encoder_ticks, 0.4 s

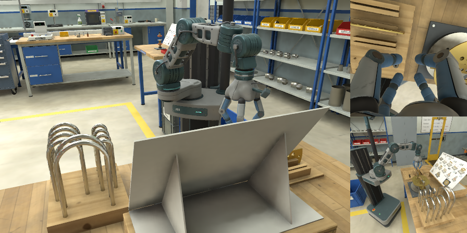R joints 14 -68 37 65 0 78 137, 499 341 176, 0 0 -100, 12 -99 0, 43, tips 0 -31 157, 31 0 157, 0 31 157, -31 0 157. Torso joints 574. Base. Camera 1393 470 561, -86 -35 -37, -37 93 -2
2210,1272,2465,2793,2048,2935,3607,43,0,-31,157,31,0,157,0,31,157,-31,0,157,574,0,0,2048

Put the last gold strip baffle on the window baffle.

2138,1225,2555,2768,2052,2866,3799,43,0,-31,157,31,0,157,0,31,157,-31,0,157,574,0,0,2048
